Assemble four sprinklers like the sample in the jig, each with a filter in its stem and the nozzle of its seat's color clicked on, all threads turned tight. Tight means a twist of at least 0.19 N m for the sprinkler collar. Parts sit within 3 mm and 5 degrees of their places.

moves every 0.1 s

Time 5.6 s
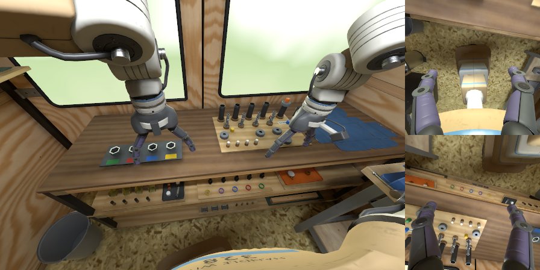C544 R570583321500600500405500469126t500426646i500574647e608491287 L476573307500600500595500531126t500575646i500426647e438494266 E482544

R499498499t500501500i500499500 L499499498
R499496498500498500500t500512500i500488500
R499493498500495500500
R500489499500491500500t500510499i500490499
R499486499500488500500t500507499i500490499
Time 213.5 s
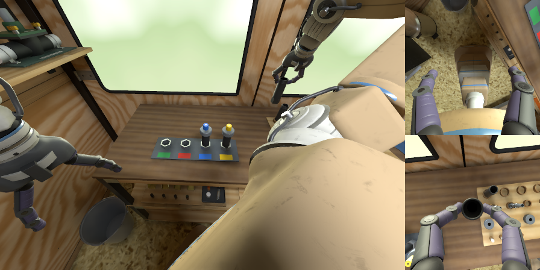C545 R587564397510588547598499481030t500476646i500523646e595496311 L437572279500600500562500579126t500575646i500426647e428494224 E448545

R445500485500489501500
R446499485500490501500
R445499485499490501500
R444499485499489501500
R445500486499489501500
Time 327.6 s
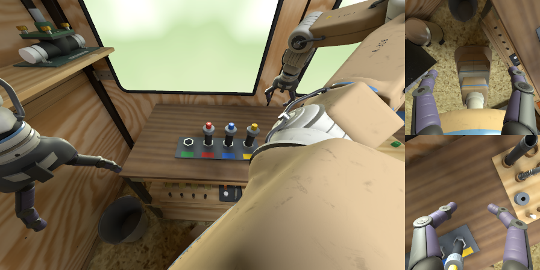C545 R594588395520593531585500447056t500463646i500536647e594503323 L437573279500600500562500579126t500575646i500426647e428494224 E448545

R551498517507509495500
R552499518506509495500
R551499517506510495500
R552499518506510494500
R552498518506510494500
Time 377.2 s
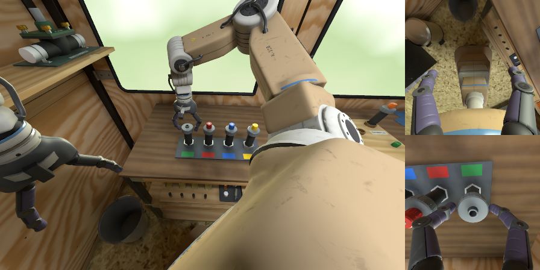C545 R484604365500600500400500504060t500461646i500538647e532510351 L438573279500600500562500579126t500575646i500426647e429494224 E448545

R500498499500442500500e496496497
R500498498500442500500
R501499498500441500500
R501498498500442500500
R500498499500442500500e497498499
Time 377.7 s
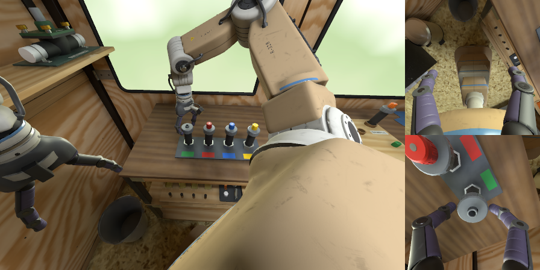C545 R484604365500600500447500415060t500461646i500538647e530506349 L438572279500600500562500579126t500575646i500426647e429494224 E448545

R500498499500443500500
R500499499500442500500e498503501
R500498498500442500500
R501498498500443500500e499503501
R501498499500441500500
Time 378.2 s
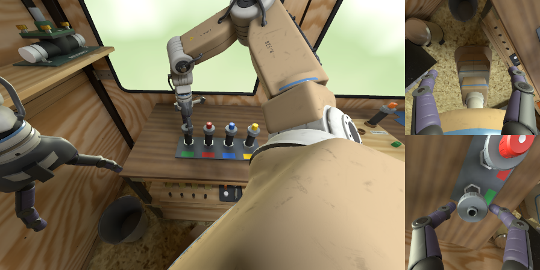C545 R484604365500600500545500411060t500461646i500538647e530506348 L438572279500600500562500579126t500575646i500426647e429494224 E448545

R501499499500441500500e499503502
R500498499500442500500
R500498498500441500500e498502501
R500498498500442500500
R500498499500442500500e499503501
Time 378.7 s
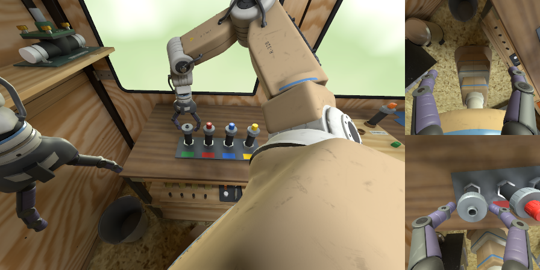C545 R484604365500600500600500494060t500461646i500538647e530506348 L438573279500600500562500579126t500575646i500426647e429494224 E448545

R500498499500441500500
R501499499500442500500e499503501
R501498498500446500500e499503501
R501498498500452500500
R500498498500471500500
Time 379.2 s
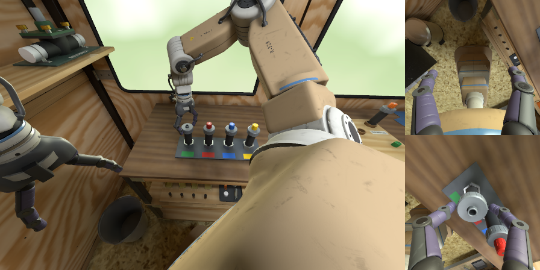C545 R484604365500600500560500580060t500461646i500538647e530506348 L438572279500600500562500579126t500575646i500426647e429494224 E448545

R500498499500489500500
hold
hold
R500499498500502500500t500505500i500495500
R500498498500503500500
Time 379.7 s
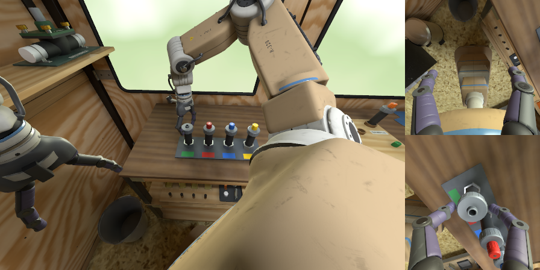C545 R484604365500600500553500585059t500462646i500537647e530505348 L438572279500600500562500579126t500575646i500426647e429494224 E448545

R500498499500504500500t500505500i500495500
R500498499500508500500t500505500i500495500
R501499498500518500500t500502500i500495500
R501499498500531500500t500503499i500495499
R501499499500543500500t500511497i500484496
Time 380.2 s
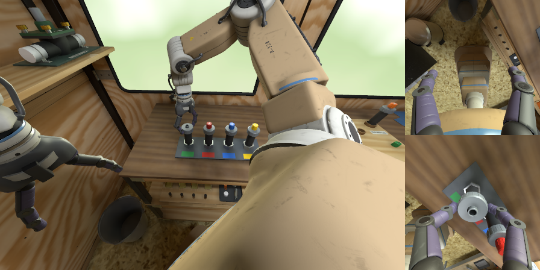C545 R484604365500600500573500568050t500466646i500533647e530506349 L438572279500600500562500579126t500575646i500426647e429494224 E448545

R500499499501553500500t500519495i500474492e502511506
R500498498501557500500t500521494i500471491
R500498498500558500500t500521494i500470490
R500498498500558500500t500521494
R501498499501558500500
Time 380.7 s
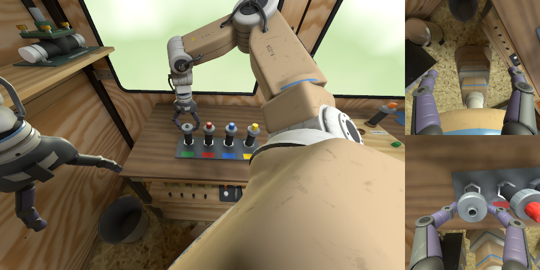C545 R484604365500600500597500476046t500468646i500531646e532510351 L438572279500600500562500579126t500575646i500426647e429494224 E448545

R501498499501558500500e500509504
R500498498500558500500
R500498498500559500500
R500498499500559500500
R501498499500559500500e497499499
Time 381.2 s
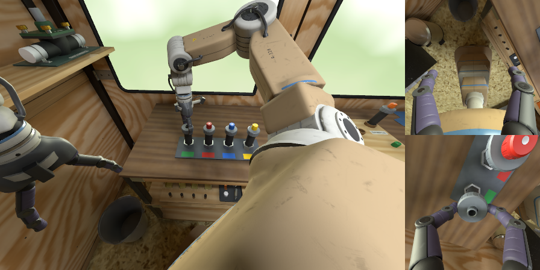C545 R484604365500600500529500404046t500468646i500531646e533514353 L438573279500600500562500579126t500575646i500426647e429494224 E448545

R501498498500559500500
R500498498500557500500
R500498499500558500500e496499499
R500498499501559500500
R501498498501559499500e496499499
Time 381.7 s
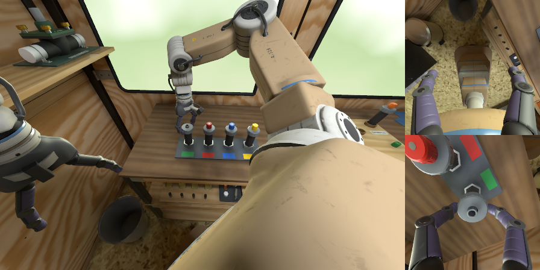C545 R484604365500600500430500428046t500468646i500531646e533513352 L438572279500600500562500579126t500575646i500426647e429494224 E448545

R501498498500557500500
R500498499500558500500
R501498499500557500500e496499499
R501498498500556500500
R501498498501550500500
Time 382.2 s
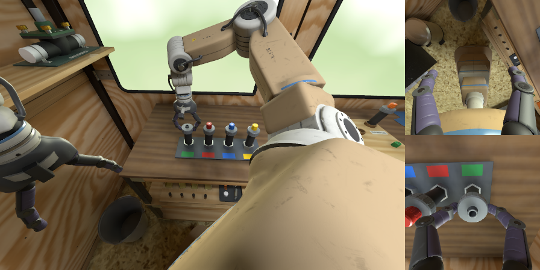C545 R484604365500600500402500521047t500468646i500532646e533513352 L438573279500600500562500579126t500575646i500426647e429494224 E448545

R501498499501541500500e497499499
R500498499500524500500
R500498499
hold
hold
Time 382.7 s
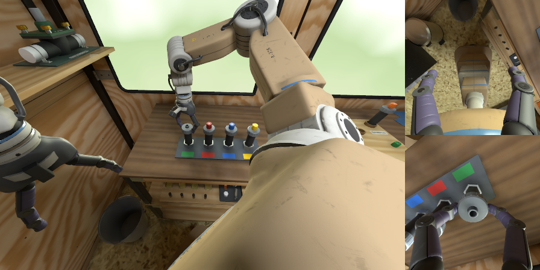C545 R484604365500600500416500554046t500469646i500532646e533513352 L438572279500600500562500579126t500575646i500426647e429494224 E448545

Rt500510498i500484497
Rt500499500i500499500
Rt500498500i500502500
Rt500496500i500504500
R500498498t500494500i500507500
Rt500493500
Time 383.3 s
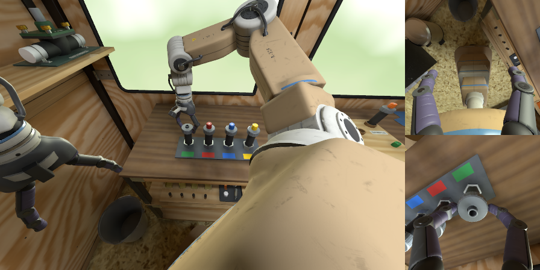C545 R484604365500600500417500556056t500464646i500536646e533513352 L438572279500600500562500579126t500575646i500426647e429494224 E448545

Rt500496500i500504500
Ri500501500
hold
R501497498
R501491498
R501481499
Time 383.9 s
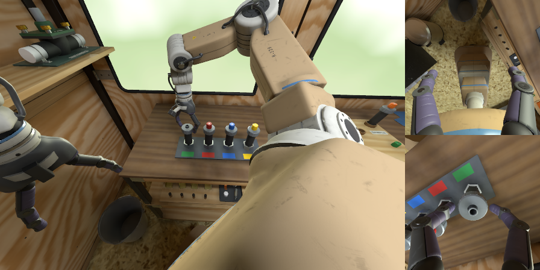C545 R484602365500600500417500556063t500460646i500539646e533512352 L438572279500600500562500579126t500575646i500426647e429494224 E448545

R506470498500499500500
R516461497500497500500e516477491
R531465495499494500500e530478491
R546478493499490500500e542483492
R555490492499488500500e549490491
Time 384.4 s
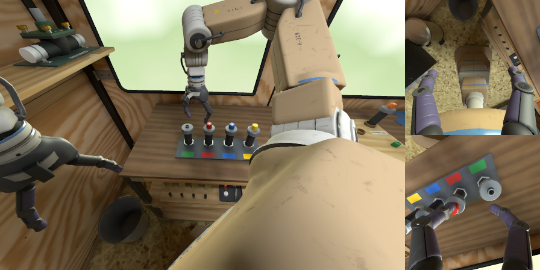C545 R499588363499600499411499547063t500460646i500539646e546503348 L438573279500600500562500579126t500575646i500426647e429494224 E448545

R559495492498487500500e551495489
R558498492498487500500e549497486
R558498491498487499500e546496482
R558498491498487499500e541493477
R559497491498486499500e539493472
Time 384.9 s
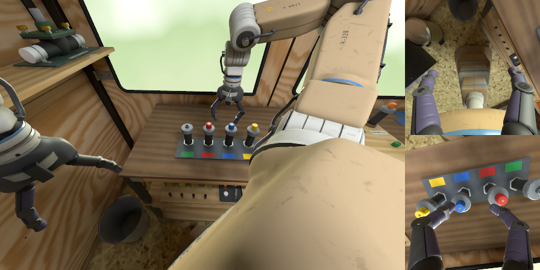C545 R528587360498600496403499525063t500460646i500539646e573501339 L438573279500600500562500579126t500575646i500426647e428494224 E448545

R559497491498486499500e534489468
R559497491498487499500e529490468
R559497491498488499500e527492468
R559498491499487499500
R560497492499487498500e520498472
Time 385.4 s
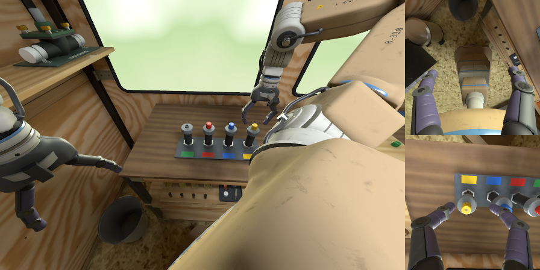C545 R558587356499600493400499501063t500460646i500539646e590498322 L438573279500600500562500579126t500575646i500426647e428494224 E448545

R559497492499487498500
R558497492498487498500
R559497491498487499500
R559497491499487499500
R558497492499487498500
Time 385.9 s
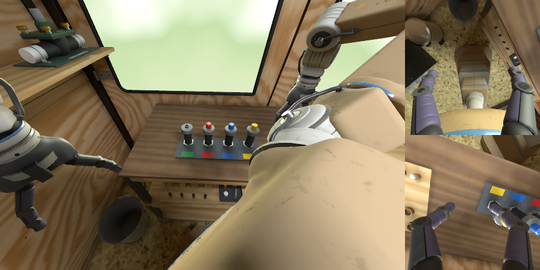C545 R587586352501599490403498478063t500460646i500539646e596496309 L437572279500600500562500579126t500575646i500426647e428494224 E448545

R559496492499487497500
R559496492499487498500
R558496492499487498500
R557496492499487498500
R550496493499489497500
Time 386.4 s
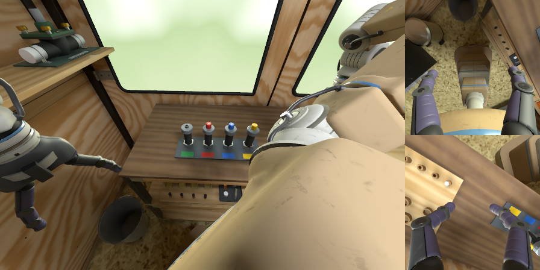C545 R616586348504599488410498456063t500460646i500539646e596494307 L437572279500600500562500579126t500575646i500426647e428494224 E448545

R538497494499492497500
R524497496500495498500
R511497498
hold
R501498499
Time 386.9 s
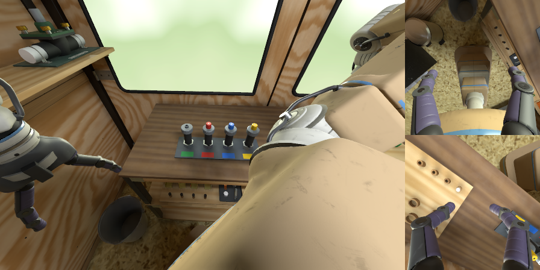C545 R625585347506599488413500451063t500460646i500539646e596495308 L437573279500600500562500579126t500575646i500426647e428494224 E448545

hold
B498497500
B493490500
B487481500
B484476500
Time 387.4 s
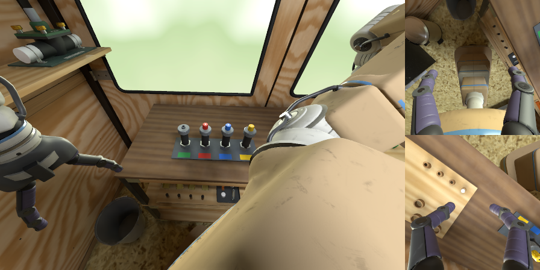C545 R626585348507599488413500451063t500460646i500539646e595495309 L438573280500600500562500579126t500575646i500426647e427494224 E448545

B486478500
B491486500
hold
hold
hold
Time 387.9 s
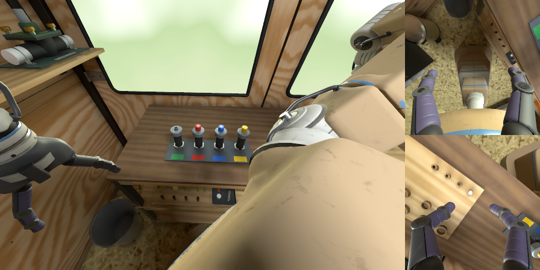C545 R625585347507599488413500451063t500460646i500539646e596494308 L437573279500600500562500579126t500575646i500426647e427494224 E448545

hold
hold
hold
hold
hold
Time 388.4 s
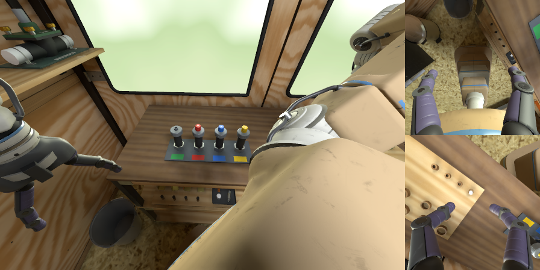C545 R625585347507599488413500451063t500460646i500539646e596495308 L437572279500600500562500579126t500575646i500426647e428494224 E448545

hold
hold
R501510499
R502522500
R502537501
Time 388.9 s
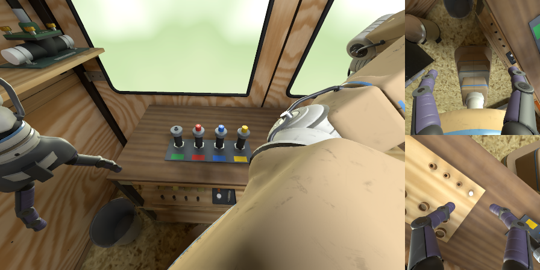C545 R626592348507599488413500451063t500460646i500539646e597497309 L437573279500600500562500579126t500575646i500426647e428494224 E448545

R503546502
R503550502
R502548501
R501538500
R500525499
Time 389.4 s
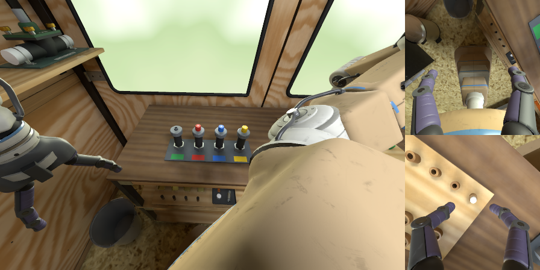C545 R627615349506599487413499451063t500460646i500539646e603511315 L437572279500600500562500579126t500575646i500426647e427494224 E448545

R500512499
hold
hold
hold
R500506497t500512500i500488500
R500513495500499499500
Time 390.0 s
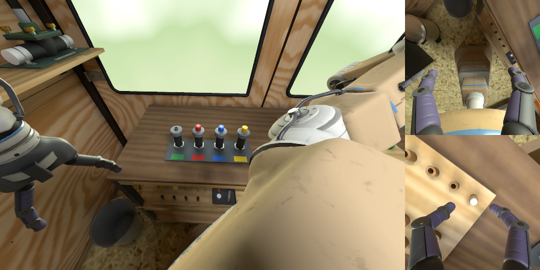C545 R627618349507599488413500451059t500462646i500537647e604514316 L437573279500600500562500579126t500575646i500426647e428494224 E448545

R499515496t500512500i500488500
R500512497t500508500i500492500
R500507498t500505499i500492498
Rt500504500i500496500
Ri500496499
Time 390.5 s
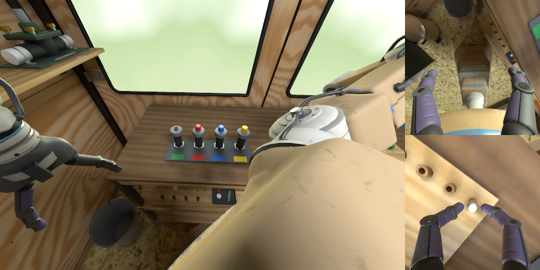C545 R626624348508599488413501450030t500476645i500523646e605517317 L437572279500600500562500579126t500575646i500426647e428494224 E448545

Rt500509497i500487496
Rt500502500i500497500
Rt500505499i500493499
Rt500501502i500501503
Rt500502501i500499502
